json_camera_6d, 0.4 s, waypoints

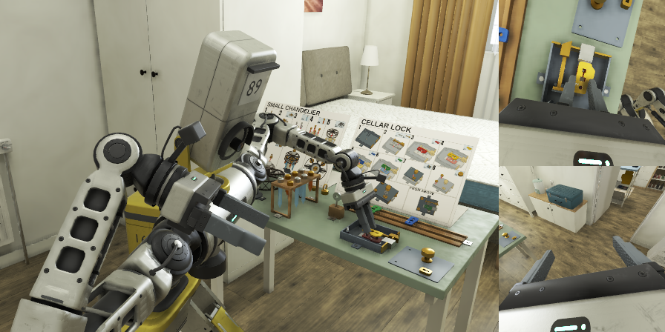R 10 87 579, 89 45 -1, -8 13 -99, 110. L 355 180 1276, 34 94 3, -66 26 -70, 23. Base. Camera 652, 0 -94 -34
{"right": {"position": [0.010, 0.087, 0.579], "rotation": [0.444, -0.883, -0.150, -0.080, 0.128, -0.989], "gripper": 0.110}, "left": {"position": [0.355, 0.180, 1.276], "rotation": [0.666, -0.219, -0.713, -0.665, 0.259, -0.701], "gripper": 0.023}, "base": [0.000, 0.000, 0.000]}

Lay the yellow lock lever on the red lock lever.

{"right": {"position": [0.010, 0.087, 0.579], "rotation": [0.444, -0.883, -0.150, -0.080, 0.128, -0.989], "gripper": 0.110}, "left": {"position": [0.355, 0.183, 1.278], "rotation": [0.675, -0.224, -0.703, -0.656, 0.254, -0.710], "gripper": 0.015}, "base": [0.000, 0.000, 0.000]}
